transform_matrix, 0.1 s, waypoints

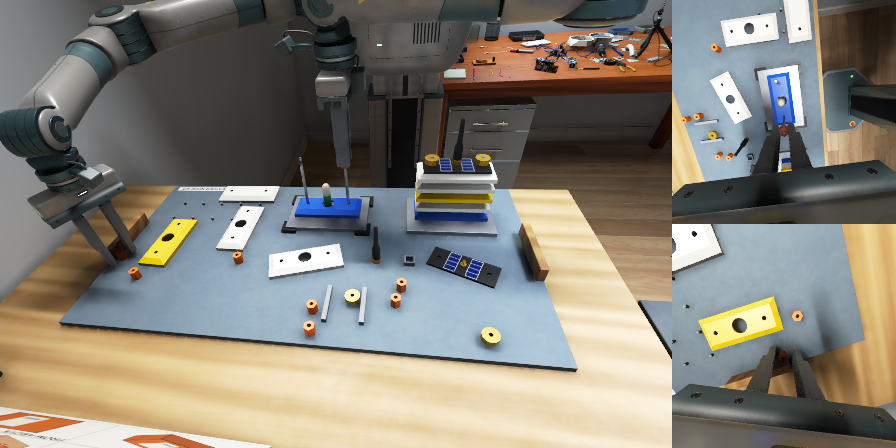R 630 -563 893, 0 0 -100, 89 -46 0, 31. L 471 -118 1015, 1 0 -100, -100 0 -1, 15. Base. Camera 1049 -15 1344, -75 -17 -64, -15 98 -9
right matrix: 0.462 0.887 0.000 0.630 0.887 -0.462 0.003 -0.563 0.002 -0.002 -1.000 0.893; gripper: 0.031
left matrix: 0.004 -1.000 0.006 0.471 -1.000 -0.004 0.003 -0.118 -0.003 -0.006 -1.000 1.015; gripper: 0.015
base: 0.000 0.000 0.000

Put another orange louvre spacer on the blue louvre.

right matrix: 0.460 0.888 0.000 0.631 0.888 -0.460 0.003 -0.563 0.002 -0.002 -1.000 0.892
left matrix: 0.012 -1.000 -0.001 0.471 -1.000 -0.012 0.003 -0.118 -0.003 0.001 -1.000 0.963; gripper: 0.009
